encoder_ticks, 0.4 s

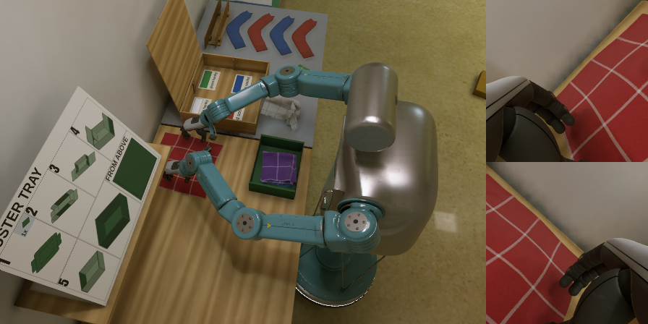R joints 80 20 -80 64 42 -60 54, 687 -130 51, 2 0 -100, 100 -1 2, 47, tips 15 16 124, 21 78 125, 4 78 125. L joints 76 7 -69 55 32 -63 50, 689 60 51, 2 0 -100, -100 1 -2, 47, tips 15 -16 124, 21 -77 125, 4 -78 125. Torso joints 253. Base. Camera 284 638 1256, 13 -50 -85, -97 -25 0
2962,2272,1142,2780,2523,1370,2657,47,15,16,124,21,78,125,4,78,125,2913,2126,1264,2675,2415,1327,2614,47,15,-16,124,21,-77,125,4,-78,125,253,0,0,2048

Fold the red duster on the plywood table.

2956,2245,1143,2716,2528,1402,2632,46,15,16,124,21,78,125,4,77,125,2914,2100,1265,2609,2417,1364,2593,47,15,-16,124,21,-77,125,4,-78,125,253,0,0,2048
